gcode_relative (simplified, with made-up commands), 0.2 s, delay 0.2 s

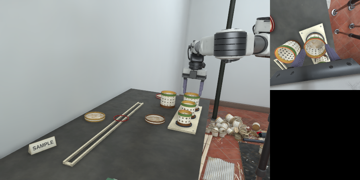R 529 -18 97, 0 0 -100, -100 9 0, 67. Base. Camera 434 1045 357, 35 -90 -25, -93 -37 5

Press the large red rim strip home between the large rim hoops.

G91 G1 X17.7 Y19.7 Z9.1 A0.1 B0.2 C-0.1 S67.1
